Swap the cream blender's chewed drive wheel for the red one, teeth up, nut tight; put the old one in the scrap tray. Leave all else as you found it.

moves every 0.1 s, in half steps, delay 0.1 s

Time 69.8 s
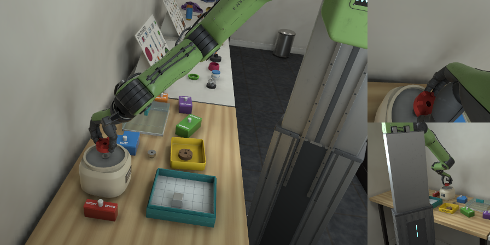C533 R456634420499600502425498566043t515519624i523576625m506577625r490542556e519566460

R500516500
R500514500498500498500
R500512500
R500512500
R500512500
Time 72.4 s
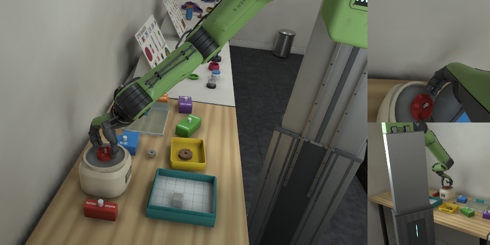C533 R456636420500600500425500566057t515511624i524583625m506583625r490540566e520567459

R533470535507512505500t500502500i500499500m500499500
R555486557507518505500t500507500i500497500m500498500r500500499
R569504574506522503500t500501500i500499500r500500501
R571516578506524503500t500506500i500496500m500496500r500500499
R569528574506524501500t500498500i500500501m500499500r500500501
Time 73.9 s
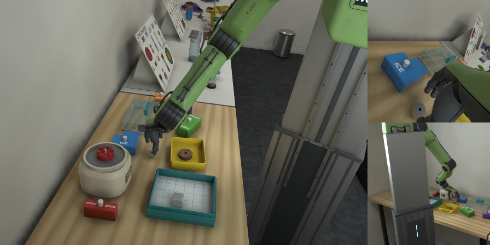C533 R488658455499600505466495594047t515516624i524578626m506578625r490540566e537568473

hold
hold
R498512500502506500500t500503500i500498500m500499500
R498522502502510500500t500511499i500495499m500495499r500501498
R500526500500508498500t500504500i500498500m500498500r500500499
R500524500498504498500t501510498i500494499m500494499r500500497
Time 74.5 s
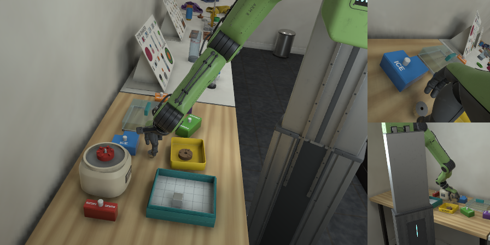C533 R487660455499600506470494595042t515519624i524576625m506576625r490540566e537570470

R500522500t500502500i500494500m500494500r500500501
R500520500498500498500i500496500m500494500
Rt499500501i500497501m500496501
Rt500502501i500496501m500496501
Ri500495500
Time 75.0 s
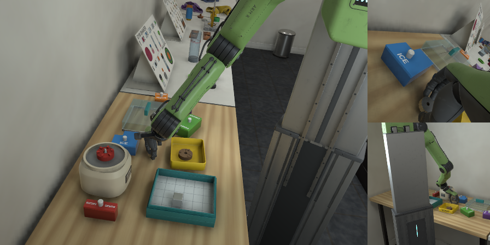C533 R487665455501600504471496596029t515525624i524569625m506568625r490540566e537572467

R500500502t500501500i500498500m500499500
Rt500508498i499495499m500495498r500500499
Rt501516496i499493498m500492497r500500497
R500498500t501517495i499491497m500491496
R500490500500496500500t501517495i499491497m499491497r500500497
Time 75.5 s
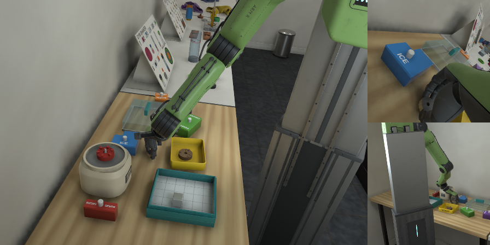C533 R487665455501600504471496596022t515528624i523565626m506565625r490541565e537572467

R500480498500492500500t501516496i499492498r500500497
R500470498502488500500t501515496m499492498
R498460496502484498500t501514496i499493498r500500497
R493448493502476498500t501512497i499494498m500494498r500500497
R486438483500468498500t500509498i499496499m501495498
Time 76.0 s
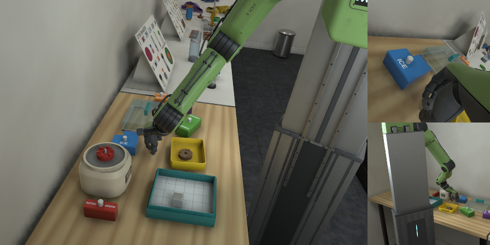C533 R487659455501600506463495593021t515528624i524564625m506564626r490541561e537569472

R478434474500464498500t500506498i499497499m501497498r500501498
R471436467500462498500t500505499m500497499
R464440459500462500500t500504499i500498499m500498499
R460448456500462500500t500507498i500497499m500497499r500501501
R455454450500462500500t501512497i500495499m500495498r500501500
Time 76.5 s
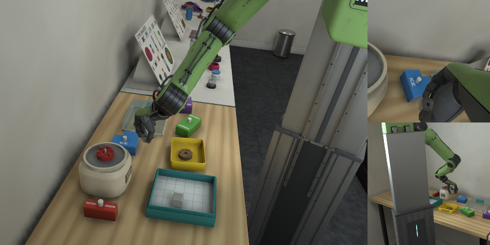C533 R481643448501600506436496576023t515527624i523564625m506565625r490542557e532560481

R455460448500460500500t501514497i499494499m500494498
R453464444498460500500t501516496i499492498m500492497r500501498
R451470444498462502500t501515496
R449476444498462502500t501512497i499494498m500493498
R449480444500462502500t500509498i499495499m499495499
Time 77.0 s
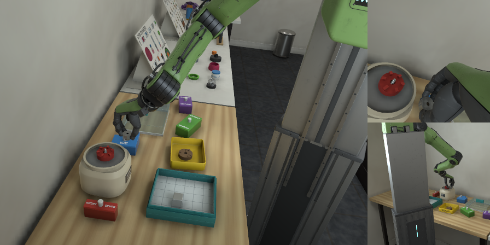C533 R468633434498600506413496549021t515528624i524564625m507565625r490543556e523556480

R455488450500468502500t500508498i499496499
R464494459498474502500t500506498i499497499m500496498
R473502468498480502500t500505499m500497499r500499501
R480506480498486500500t500504499i499498500m500498499r500499502
R491504489498492500500t500507499m500497499r500499503
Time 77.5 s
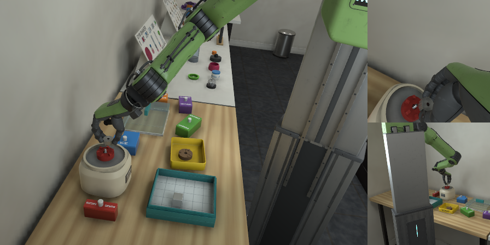C533 R457630422495600504403495523022t515527624i524564625m506565625r490543556e519557475

R498500496t501510498i499496499m500495498r500500501
Rr500500499
Rt500507499i500496499m500496499
R500500500t500505499i500498499m500498499
R500504500r500500501
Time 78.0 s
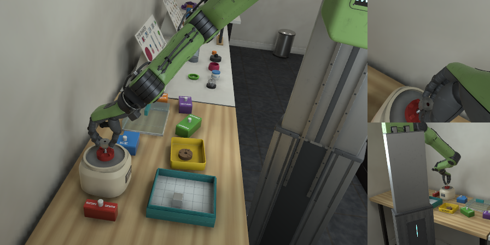C533 R456631420495600503402495520022t515527624i524564625m506565625r490542557e519558474

R500508500t500504499i500499500r500500502
R500510500r500499503
R500508500498500498500t500506498i499497499m500497499
R500508500
R500508500t500506499i499497499r500500499
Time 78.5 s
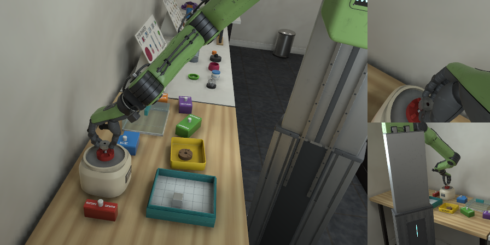C533 R456633420496600503402495520023t515527624i524565626m506565625r490541560e519559473

R500508500t501509498i500496499m500495498
R500508500t501515496i499493498m500493497r500501498
Rt501517495i499492498m500492497
Rt501516496r500501498
R500500500t501515496i499494499
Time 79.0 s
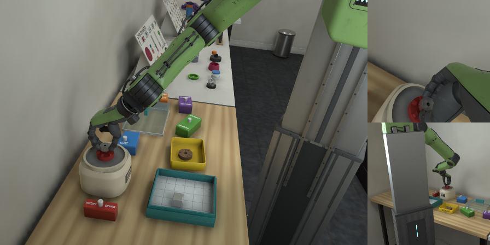C533 R456635420497600502402496520021t515528624i524564625m506564625r490542558e520560473

Rt501514496m500493498r499501498
R500500500500504500500t501511497i499495499m500495499
R500500500500518498500t501510498i499496499m500496499
R500500500498538498500t501507498i499497499
R498500500496568498500t501506499i499498499m500497499r500500501
R500500500496592498500t501505499i500499499m500498499r501499502
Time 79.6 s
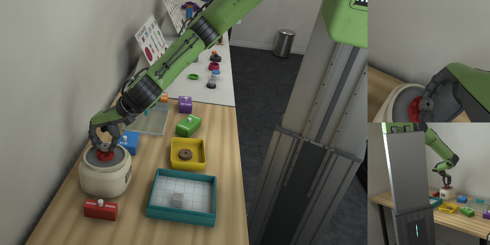C533 R456635420498600502406497533022t515527624i524564625m507565626r489543556e520562470

R500500500498604502500t501505499i500499500r501499503
R502500500499606508500t501507499i500497500m500497499
R504500500497606516500t502510497i499495499m500494498r499500500
R506500499496606526500t502511497r500500498
R506500497499606536500t502508498m499495499r500501498
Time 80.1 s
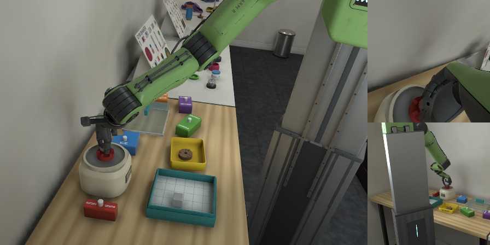C533 R456635420493600501468497595022t515528624i524565626m507566625r490542559e517570448

R506500495504602540500
R506500495505580534500t501509498m499494498r500501499
R504500496504552524500t501507499i499496499m500496499
R502500500501512506500t500502500i500498500m500499500
R500498502497472490500t500499500i500501500m500501500r500499501
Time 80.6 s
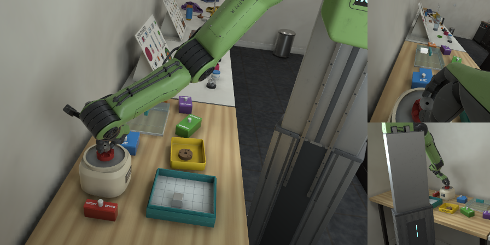C533 R456635420470594518545497589022t516528624i524565626m506565625r490543556e513570432

R497498506494434476500t500498500i500502500m500503500
R495498507493408470500t499497500i500503500m500504500
R495498507497396470500t499496500i500504500m500505500
R496498502503394472500t499494500i500506500m500506500r500499504
R496500500508394475500r500499505
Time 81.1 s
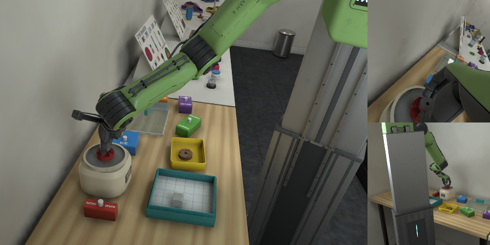C533 R456635421484599500486497599029t515525624i524569626m506569625r490542557e517570446

R496500498510394481500t500497500r500498506
R498500496515394485500r500499505
R500500496517396488500
R502500496519396492500r500500502
R504502496520394498500
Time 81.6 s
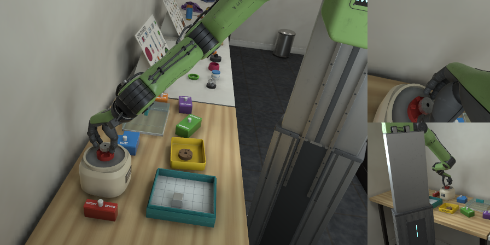C533 R456635420501600506410498544038t515520624i524574626m506574625r490540565e520564465

R504502496522394502500
R506502495523394506500
R506502497523396510500
R508502499521396514500t500504500i500494500m501495500
R508502501522394520500t500505500i500493500
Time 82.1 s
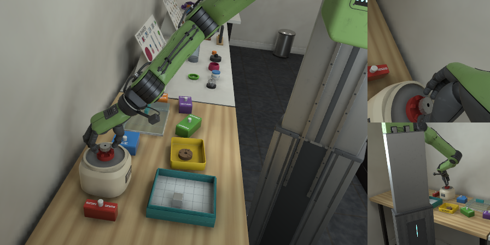C533 R456635420485596521413497451039t515520624i524574626m506574625r490540566e519554478

R508502503518400524500t500505500i500492499m500495500
R506502503512422521500t500504500m500495500
R504500502507450515500t500504500m500496500
R502500500500490504500t500503499i499498499m500498499
R498500498495526490500t500508498i499495499m500497498r500500498
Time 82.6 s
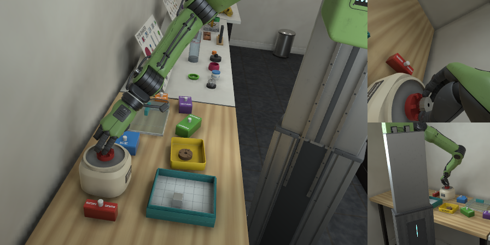C533 R457635420454588511472498404025t515526625i524565625m506566626r490540566e517546485

R495498494488564481500t501512496i499493498m500495497r500500497
R493496495484592477500t502514496i499492498m500494498
R492496497480604478500r500500497
R492496499478606482500t502515496i498492498m499494498r500500497
R494496501477606488500t503518495i498490498m499493498
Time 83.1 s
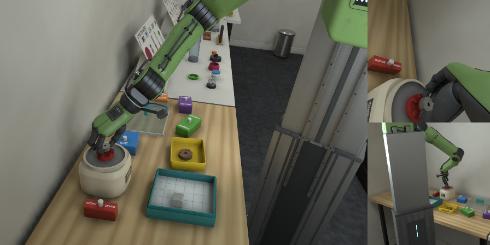C533 R456635420478595521423497436022t515528624i524564625m507565624r490540562e519552480

R494496501477606492500t503519494i498489497m499493497r500501497
R496496502478606496500t503521494i498487496m500491497
R496498504478606500500t503520494r500501497
R498498504480606506500t503518495i498488497m500492498
R500498504483606510500t503516496i499490497m500494499r500501498
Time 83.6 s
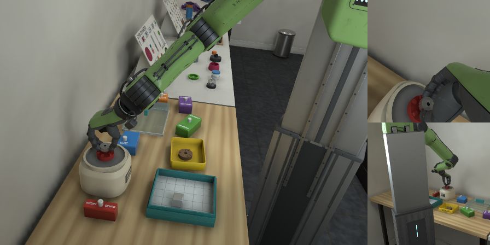C533 R456635420501600508404498528021t514528624i524564625m506564624r490541558e520563468

R502498504485606513500t503513496i499492497m500495499
R504498502488606517500t503510498i499493498m500497500r500501499
R504498500492606523500t503507499i499495499m500498500
R506498497496606526500t502505499m500499500
R506500497501606530500t502504499i499495498r500500501
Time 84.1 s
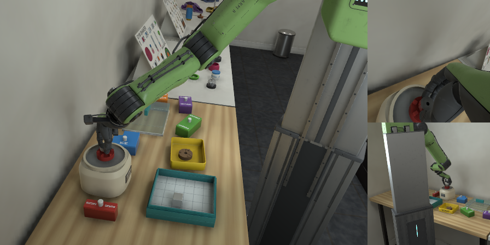C533 R456635420489599499469498595022t514528624i524564626m506565625r490543556e518570450

R506500495505602534500t502502499i499495498r500499502
R504500496507580530500i499496499m500499500r500499503
R504500496506550520500t501501500i499497499
R502498500500510504500t500501500i500499500m500499500r500500499
R500498502497472490500t499500500i500501500m500501500r500501498
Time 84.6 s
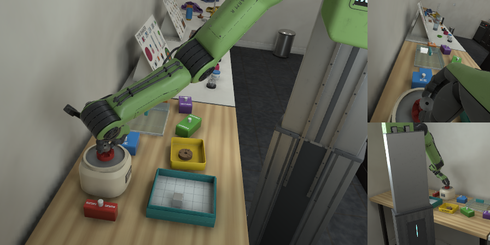C533 R456635420470594518545497589023t515527624i525565626m506566626r490542559e513570432

R497498506494436476500t499498500i500502500m500502500
R495498507495408468500t499497500i500503500m500504500
R494498505497396468500t500495500i500504500m500505500
R494500503501394472500t500494500i500507500m500506500r500498504
R496500500506394477500t500496500i499505499r500498506
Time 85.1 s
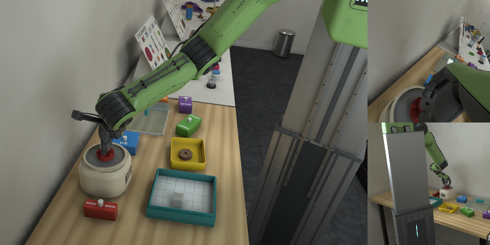C533 R456635420485599501486497599030t515524624i525569626m506569626r490543557e517570446

R498500498510394481500r500498507
R498500498515394485500r500499505
R500500496517394488500r500500503
R502500496519394492500r500500502
R502502496522394496500
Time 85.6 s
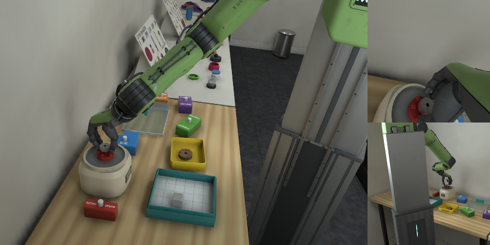C533 R456635420501600505410498545039t515520624i524574625m506574626r490540565e520564465

R504502496522394502500
R506502495521396506500
R506502497521396510500
R508502499523396514500t500504500i500497500m500495499
R508502501522396520500t500505500i500496500
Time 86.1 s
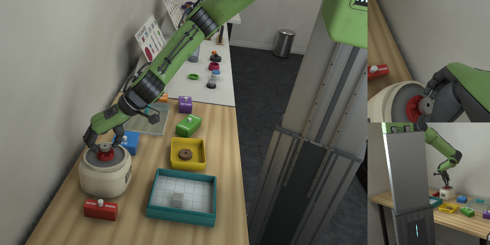C533 R456635420484597521413497451039t515520624i524574625m506574626r490540566e519554479

R508502501518398524500i500496500m500495500
R506502503512420521500t500504500i500496500m500496500
R504500504508448517500t500504500i500496500m500496500
R502498502503474510500i500496500m500497500
R502498500i500499500
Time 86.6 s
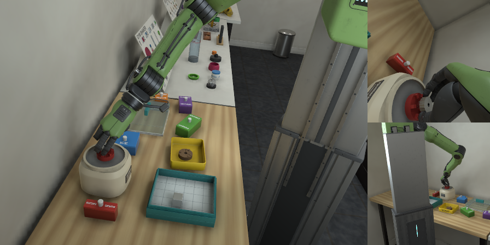C533 R457635420454588511473498404026t515526624i524568625m506567625r490540566e517546485

R502500498500498500500t501511497i499496499m500495498r500500498
Rt501520494i499493498m500491496r500500497
Rt502521493i499492498m500490496
R500498498500504498500t502522493i499491497m500489496r500500497
R500498496497518494500r500500497
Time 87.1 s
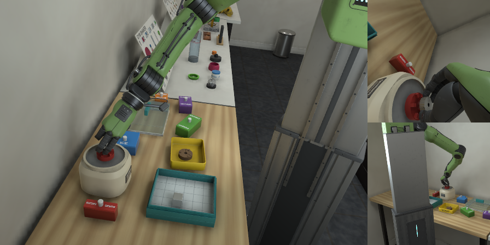C533 R457635421452587509477498403022t515528624i524565625m506565625r490540563e517546485

R497498494495536488500
R493498495488566481500m499489496r500500497
R491496495484592477500t502520493i499493498
R492496497480604478500
R492498499476606482500t502518495m500491497r500501498
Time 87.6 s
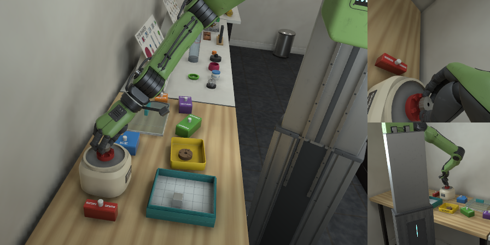C533 R456635420471593520437497423021t515528624i524564624m506565625r490540559e518550482

R494498499475606488500t502517495
R494498501477606492500i498494499m500492497r500501498
R494498503478606496500t503516496r500501499
R496498502478608500500t503515496i499495499m500493497r500501499
R498498504480608504500t503513497m500494498r500502499
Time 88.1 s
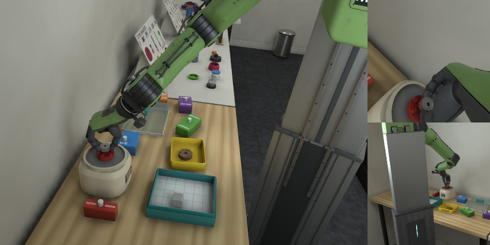C533 R456635420499599512400498508021t514528624i523564625m506564625r490542557e520561471

R500498504483606510500t503512497i500496499m500495498
R502500502485606513500t503511497i499497499m500495499
R504500502488606517500t503510498
R504500500492606521500
R504500498496606526500t503511497
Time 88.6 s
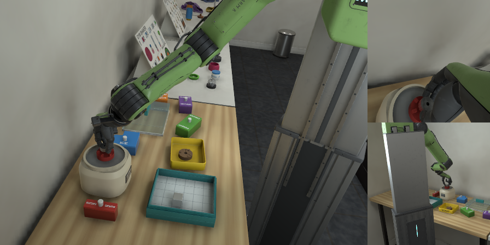C533 R456635420493600498451499587022t514528624i524565625m506565625r490543556e519569454

R504500498501608530500i499495499
R504502496505602534500t502510497
R504502496507580528500
R504502496506550520500t502508498i500496499m500496499
R502500500500510504500t500503500i500498500m500498500
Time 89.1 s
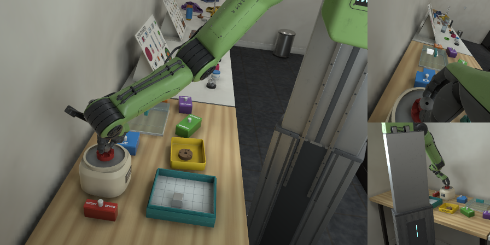C533 R456635420472595514538497593022t515529624i524566626m506565625r490543556e514570434

R500498502497474490500t500499500i500501500m500501500
R497498506494436476500t499498500i499502500m500502500
R495498507495408468500t499497500i499503500m500504500
R495498507497396468500t499496500i500504500m500504500
R494500503501394472500t500494500i500505500m500506500r500498504
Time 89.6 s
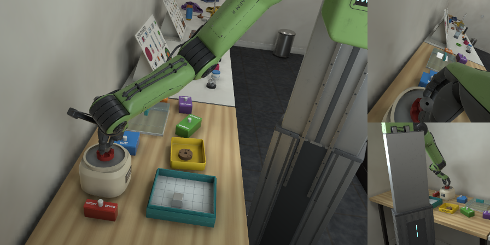C533 R456635420480598504506497600027t515526624i523568626m506567625r490543556e516571442

R496500500506394477500r500497506
R498500498510394481500r500498507
R500500498515394485500r500499506
R500500496517394488500r500500504
R500500496519394492500r500500503
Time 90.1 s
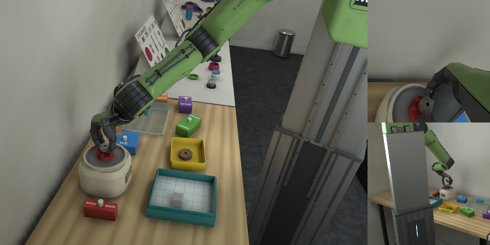C533 R456635421500600502421498561038t515520624i523573626m506573625r490541563e519566462

R502502496520396498500
R504502496522396502500
R506502495523394506500
R506502497523394510500
R508502499521396514500t500504500i500495500m500496500
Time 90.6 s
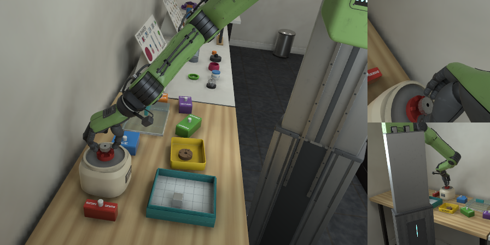C533 R456635420490598520405497469038t515520624i523573626m506573625r490541566e519557476

R508502499522396520500t500505500i500494500m500495500
R508502501518398524500i500494500m500495500
R508500503512420521500t500504500i500495500m500495500
R504500504507450515500t500504500i500498500m500496500
R500500500502490504500t500504500
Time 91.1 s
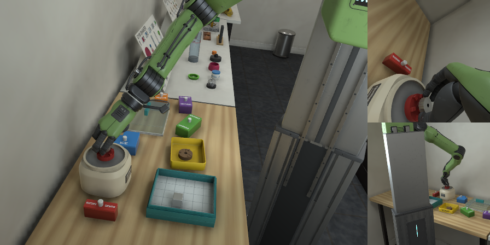C533 R457635420457589513466497406028t515525624i523568626m506568625r490541566e517547484

R498500498495528490500t500504499i500496499m500498499
R494500497488566479500t501512497i499492498m500495498r500500497
R492500497484592475500t501514496i499491497m500493497
R492498497480604478500m500494498r500500497
R494498499478606482500t502513497i499492498m500494498r500500497
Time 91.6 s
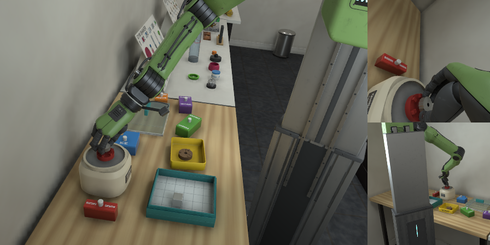C533 R456635420471594520437497423022t515528624i524564625m506565625r490541564e518550482

R494498501477606488500t503513497
R494498503477606492500t504515496i499491498m499493498r500500497
R496498502478606496500t504516496r500500497
R498498502478606500500t504515496
R498498504480606506500t504512497i498492498m500495499r500501497
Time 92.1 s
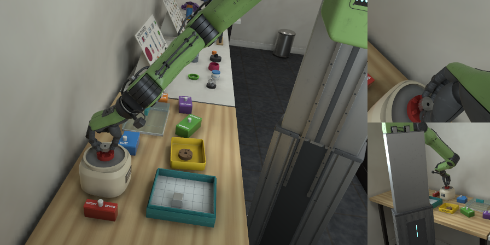C533 R456635420499599512400498509021t514528624i524564626m506564625r490541559e520561471

R500498504483606510500t503509498i498493498m501496499
R502498502485608513500t503507498i499494498m501497499
R502500500488606517500t502505499i499495499m500498500r500501499
R504500500492606523500t502503500m500499500r500501500
R504498498496606526500m500498500r500500501
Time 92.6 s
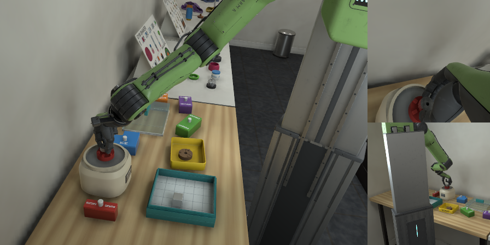C533 R456635421494600498451498587022t515528624i524565626m506565625r490542556e519569454

R504500496501606530500t502504499r500500502
R505500493505602534500t501503499i499496498m500499499r500499503
R503500494507580530500t501502499
R502500496506550520500t501501500i500497499m500499500
R500498500500510504500t500501500i500499500m500499500r500500499
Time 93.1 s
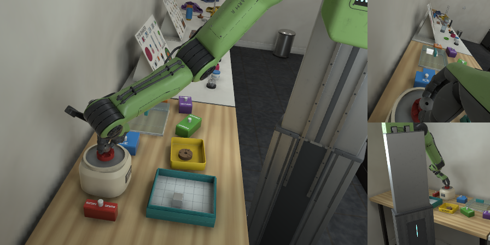C533 R456635420472595515538497592023t516527624i524565626m506565625r490542559e514570434

R500498502497472490500t500499500i500500501m500500501r500501498
R497498506494436476500t500498500i499502500m500502500
R495498507495408468500t500496500i499503500m500504500
R492500505497396468500t500496500i500504500m500505500
R494500503501394472500t500495500i500508500m500506500r500499504
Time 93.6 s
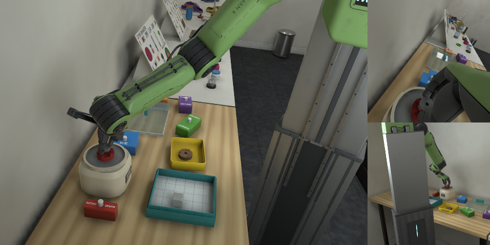C533 R456635420480598504506497600028t516525624i523568626m506568625r490542558e516571442

R496500500506394477500t499496500i500505499r500498506
R498500498510394481500t499498500r500498506
R500500498515394485500r500499504
R500500496517394488500r500500503
R500500496519394492500
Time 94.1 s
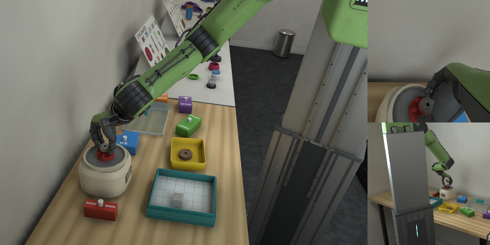C533 R456635421500600502421498561039t515520624i523574625m506573625r490540564e519566462

R502502496520394498500
R504502496522396502500
R506502495523396506500
R508502495523394510500
R508502499523394514500t500504500i500496500m500495500
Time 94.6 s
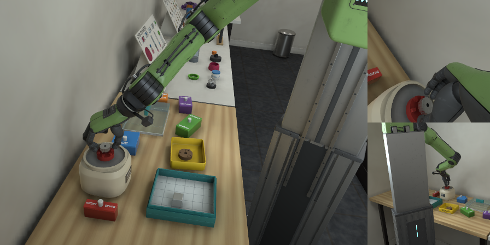C533 R456635420490598519405497469039t515520624i523574625m506574625r490541566e519557476

R508502501522394520500t500505500i500495500
R508502503518400522500t500505500m500495500
R506500503512422521500t500504500i500495500m500495500
R504500504508448517500t500504500i500495500
R502500500503474510500t500502500i500499500m500498500
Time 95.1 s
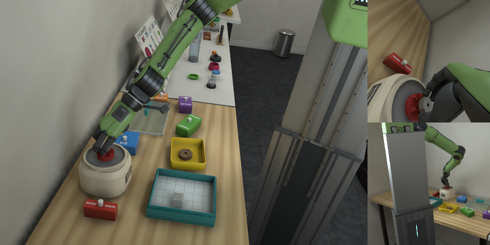C533 R457635420457589514465497406028t515525624i523569625m506568626r490541566e517547484

R502500500t500508498i500498499m500497498r500500498
R502498500500498500500t500509498i500497499m500496498r500500497
Rt500512497i500495499m500494498
R500500498500502498500t500512497i499495499m500493498r500500497
R500500496497518494500t500513497i499495499m500493498r500500497
